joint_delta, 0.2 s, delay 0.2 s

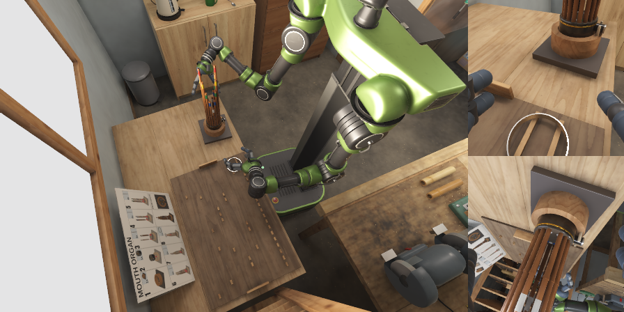R joints 49 10 108 73 -98 153, 464 -377 937, 18 66 -73, -91 -18 -38, 126, tips 0 -76 146, 12 74 146, -12 74 147. L joints -1 -13 114 72 -107 16, 413 3 872, 44 -82 -38, -89 -44 -9, 97, tips 0 58 146, 12 -57 146, -12 -57 147. Torso joints 567. Base. Camera 559 502 1911, -12 -43 -90, -96 28 0

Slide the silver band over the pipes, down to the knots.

Rt500500500i500500500m500499500 L534498414474503385501t500500500i500499501m500500500 B500500500
